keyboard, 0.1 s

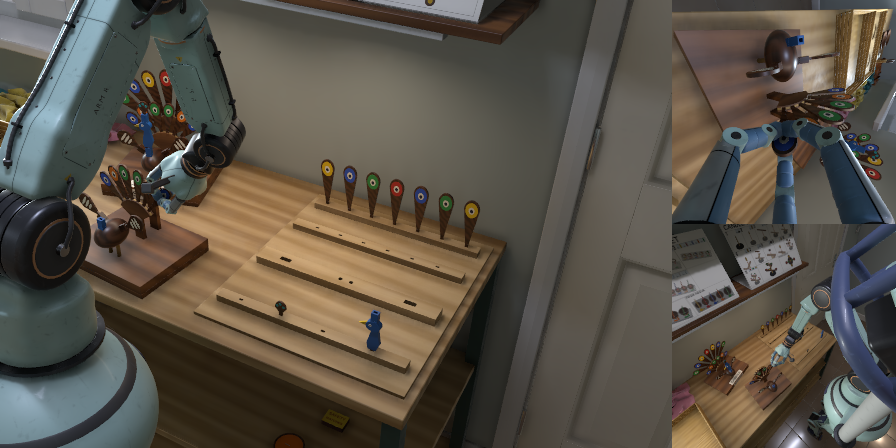R -320 757 1208, -55 73 41, -14 -56 81, 0, tips 0 -8 145, 7 0 144, -7 6 146. Base. Camera 919, 2 56 83, 100 -3 0

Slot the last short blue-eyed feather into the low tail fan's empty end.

> z21
